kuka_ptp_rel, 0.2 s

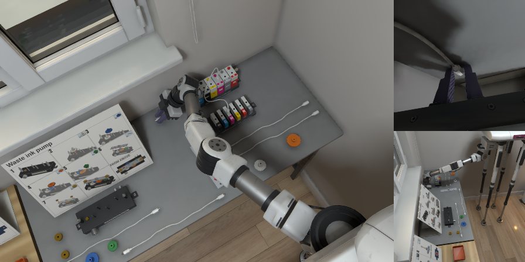R joints -25 86 122 48 -69 -76 67, 927 188 16, 12 64 -76, -98 18 0, 18. Torso joints 652. Base. Camera 309 246 1245, 37 -12 -92, -49 -87 -8

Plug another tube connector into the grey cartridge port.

PTP_REL {A1 0.07, A2 0.09, A3 -0.07, A4 0.09, A5 -0.02, A6 -0.15, A7 -0.05}
GRIP(26.6)
